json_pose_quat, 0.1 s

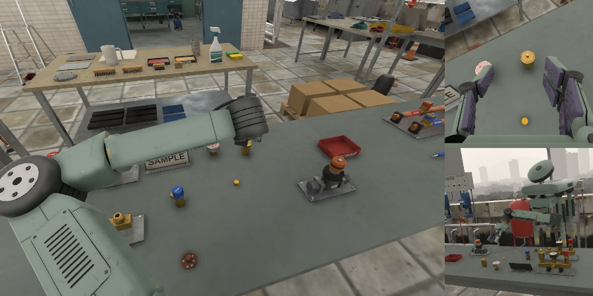R 734 -137 176, 74 -17 -65, -32 -94 -12, 72. Base. Head -7 40. Camera 240 -11 538, 76 -10 -65, -13 -99 0
{"arm": {"position": [0.734, -0.137, 0.176], "rotation": [0.013, 0.892, -0.171, 0.418], "gripper": 0.072}, "base": [0.000, 0.000, 0.000], "head": [-0.126, 0.702]}

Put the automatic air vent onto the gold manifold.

{"arm": {"position": [0.736, -0.149, 0.153], "rotation": [0.085, 0.904, -0.066, 0.414]}, "head": [-0.124, 0.702]}
